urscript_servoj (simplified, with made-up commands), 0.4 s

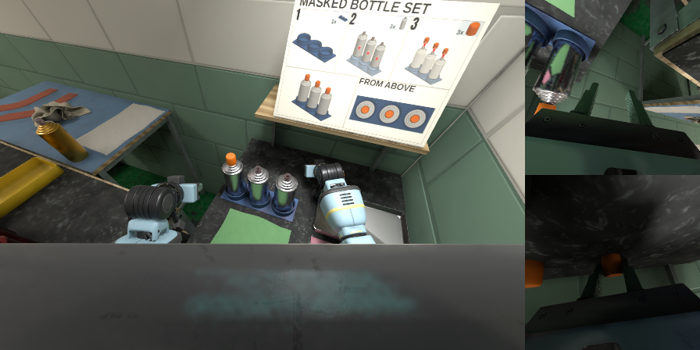R joints 29 2 -8 74 -2 -50 9, 614 -225 23, 72 -1 -69, 0 100 -1, 32. L joints 6 2 -5 132 -2 -87 4, 422 235 155, 70 0 -72, 0 100 0, 50. Torso joints 519. Base. Camera 84 0 638, 63 0 -78, 0 -100 0
right: servoj([0.5143, 0.0322, -0.1365, 1.2885, -0.0416, -0.8813, 0.1610])
right: rq_move(180)
left: servoj([0.0998, 0.0352, -0.0794, 2.3008, -0.0310, -1.5130, 0.0772])
left: rq_move(140)
set_torso([0.519])
set_base([0.000, 0.000, 0.0000])

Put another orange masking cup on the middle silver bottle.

right: servoj([0.4914, 0.0079, -0.1498, 1.4746, -0.0723, -1.0484, 0.1718])
right: rq_move(190)
left: servoj([0.0990, 0.0357, -0.0784, 2.3014, -0.0297, -1.5126, 0.0769])
set_base([0.000, 0.000, -0.0002])
